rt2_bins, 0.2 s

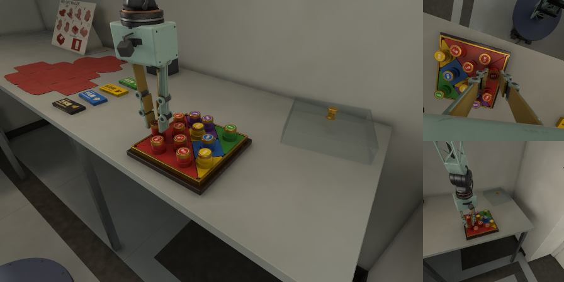R 559 -288 910, 0 0 -100, -18 98 0, 33. Base. Camera 203 -745 1236, 65 50 -57, 61 -79 1

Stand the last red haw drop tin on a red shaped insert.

0 128 128 124 128 128 128 216 128 128 128
